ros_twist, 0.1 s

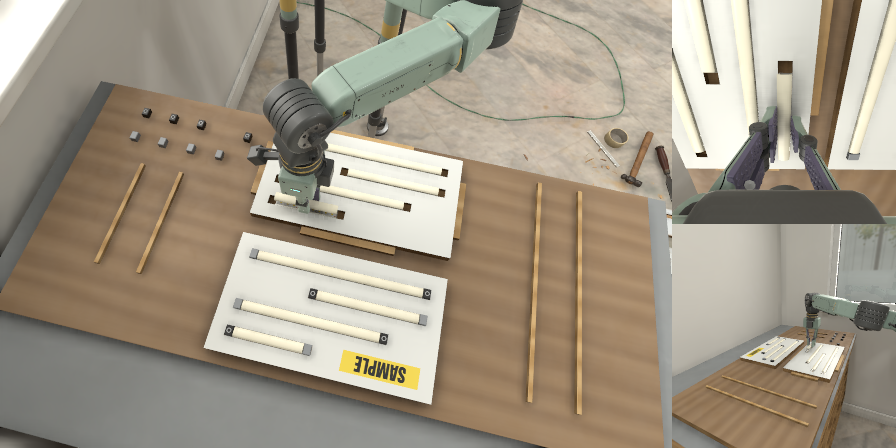R 680 117 67, 0 0 -100, 100 8 0, 16. Base. Camera 971 246 737, -36 -9 -93, -31 95 3

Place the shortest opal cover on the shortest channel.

twist: {linear: {x: 0.009, y: 0.005, z: -0.021}, angular: {x: 0.00, y: 0.00, z: 0.00}}
gripper: {position: 0.010}
cmd_vel: {linear: {x: 0.000, y: 0.000}, angular: {z: 0.00}}
